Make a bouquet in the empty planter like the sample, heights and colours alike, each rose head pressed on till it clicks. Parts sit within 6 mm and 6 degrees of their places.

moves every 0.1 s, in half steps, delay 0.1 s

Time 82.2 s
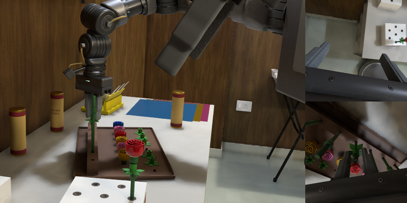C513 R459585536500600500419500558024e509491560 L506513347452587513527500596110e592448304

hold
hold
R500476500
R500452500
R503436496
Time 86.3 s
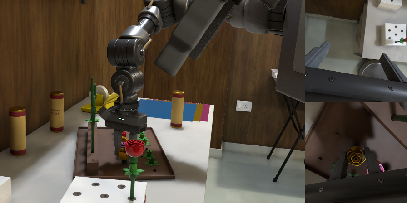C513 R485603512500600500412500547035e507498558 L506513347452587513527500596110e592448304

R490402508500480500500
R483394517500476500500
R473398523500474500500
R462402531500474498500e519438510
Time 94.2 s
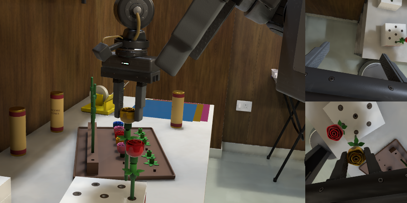C513 R490557444500600500408500540035e500465501 L507513347452587513527500596110e592448304

R493506495
R493506495
R493506495
R497508495
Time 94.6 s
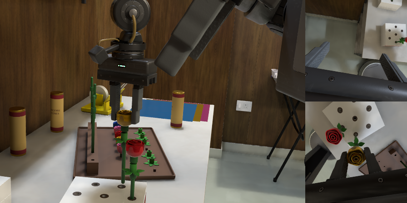C513 R488559443500600500408500540035e500466499 L506513347452587513526500596110e592448304

R498512498
R500512500
R500512500
R500512500
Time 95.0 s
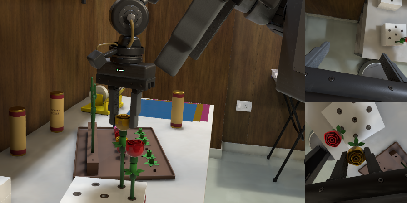C513 R488561443500600500408500540035e499468499 L506513347452587513527500596110e592448304

R500512500
R502512500
R502512500e501500496
R502512500
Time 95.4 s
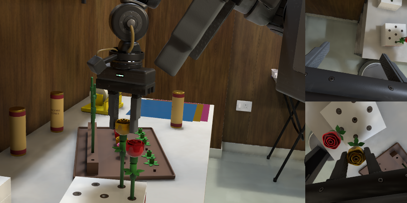C513 R488564443500600500408500540035e499469498 L506513347452587513527500596110e592448304

R500510500
R500512500
R500512500
R500512500
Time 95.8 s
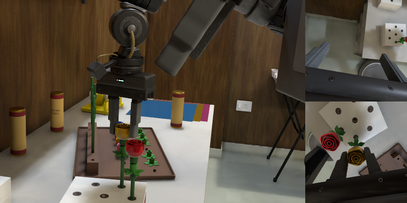C513 R488566443500600500408500540035e498470498 L506513347452587513527500596110e592448304

R500512500502500502500
R502512500
R502512500
R500510500
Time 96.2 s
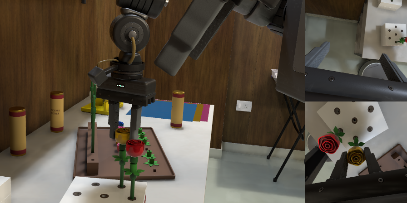C513 R488568443499600501408499540035e498472497 L507513347452587513527500596110e592448304

R500508500
R500506500500500500511
hold
hold
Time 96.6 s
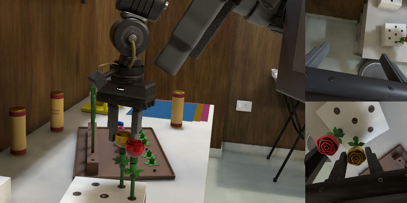C513 R488570443499600501408499540046e498473496 L506513347452587513527500596110e592448304

hold
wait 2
R500476502
R500452502
R501442504
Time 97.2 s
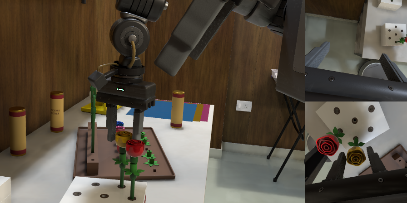C513 R488567443499600501408499540046e499470497 L506513347452587513527500596110e592448304

R504452511
R503472537500502500500
R502490567
R502506596500504498500
